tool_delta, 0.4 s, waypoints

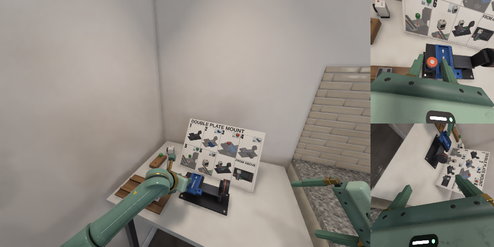R 326 345 244, -48 67 57, -28 -73 62, 110. L -4 465 468, 40 60 69, 86 0 -50, 43. Base. Head 15 23. Camera 573, 0 39 92, 100 0 0

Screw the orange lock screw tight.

R500500500 L513499481500499497500 B500500500
